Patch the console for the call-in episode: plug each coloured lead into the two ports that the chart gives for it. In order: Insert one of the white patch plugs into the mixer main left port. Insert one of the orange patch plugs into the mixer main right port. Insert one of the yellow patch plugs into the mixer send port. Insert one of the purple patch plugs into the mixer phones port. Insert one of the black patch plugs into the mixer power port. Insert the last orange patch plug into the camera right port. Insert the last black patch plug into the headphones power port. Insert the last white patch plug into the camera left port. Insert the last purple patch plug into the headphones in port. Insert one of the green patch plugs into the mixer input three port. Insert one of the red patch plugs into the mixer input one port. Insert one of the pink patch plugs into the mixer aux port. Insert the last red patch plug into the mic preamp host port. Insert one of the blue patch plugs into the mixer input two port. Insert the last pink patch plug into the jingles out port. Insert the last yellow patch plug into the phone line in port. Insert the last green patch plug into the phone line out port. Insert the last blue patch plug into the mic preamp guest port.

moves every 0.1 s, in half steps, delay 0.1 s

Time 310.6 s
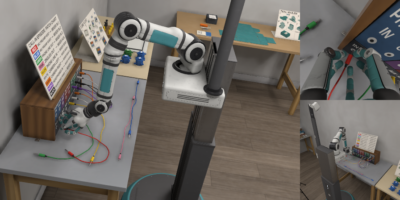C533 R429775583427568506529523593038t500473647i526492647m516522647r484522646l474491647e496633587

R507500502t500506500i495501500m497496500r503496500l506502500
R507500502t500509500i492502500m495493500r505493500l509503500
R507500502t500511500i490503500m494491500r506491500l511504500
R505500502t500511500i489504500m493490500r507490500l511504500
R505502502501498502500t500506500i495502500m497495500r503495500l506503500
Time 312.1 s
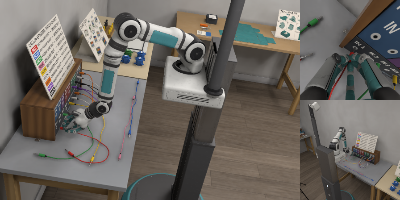C533 R431777583428569506529523593009t500488647i512496648m507510647r493512648l487495648e495633587

R490492502r501492497
R484494504
R480494503r502491496l506506496
R477494502
R482498503r503491495l507507495
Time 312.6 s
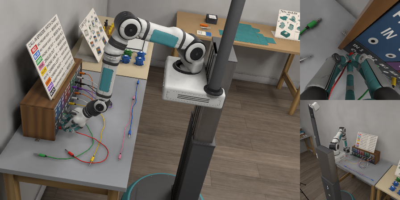C533 R429776583429570506529522593009t500488647i512496648m507510647r492512648l487495648e495633588

R477496502r503490495l508507495
R474496503
R469496503r505489494l510507494
R471498502r505488494
Rr506488493l511508493
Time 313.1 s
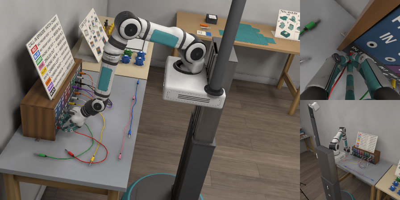C533 R426776584429570506529522593009t500488647i512496648m507510647r492512648l487495648e495633589

Rr505487493l511508493
Rr505487493l512509493
hold
Rr505486492l512509493
Rr506485492l513509492
R490496502t500497499i502499499m502502499r503488492l509508492
R494494502t500494500i505498499m504505499r501491492l505507493
R496494501t500490500i508497499m505507499r498495492l500506493
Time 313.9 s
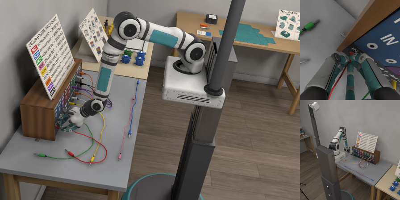C533 R426776584429570506529522593010t500487646i513496647m508510647r493512647l488495647e495634589

R498496501t500489500i511497500m507509500r494499493l495505494
Rt500489500i511497500m506509500r492502495l492503495
R504498500500502500500t500493500r492503497l491502497
R507500502i507498501m503504501r493504500l491500500
R505500502499500498500i506498501r494505502l492499502
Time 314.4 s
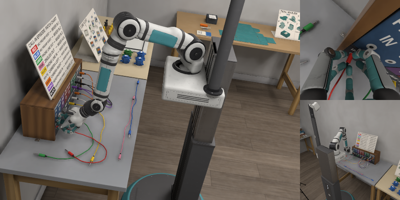C533 R425776584428570506530522593034t500473647i523493646m515521646r485516640l478497641e495634589

R507502502i505498502r496505504l496496505
R507500502i504498501r500505504l498495505
R509502501r502504504
R509500501499500498500i499500500
R509500501
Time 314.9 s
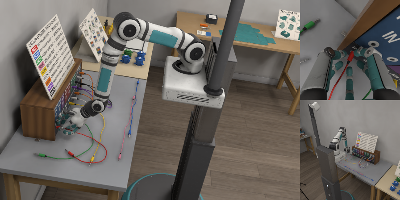C533 R427777583429571506530522593039t500473647i528490647m516522647r483523646l473492646e495634589

hold
hold
hold
R511486500
R522472501
R532458505500502500500
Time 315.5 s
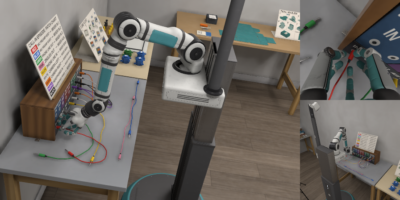C533 R428776583430571506530522593039t500473647i527491647m516522647r483523646l473492646e495633588

R539450513500506500500
R547440523500514500500
R552434536500520500500
R554430548499526498500
R558430558499530498500
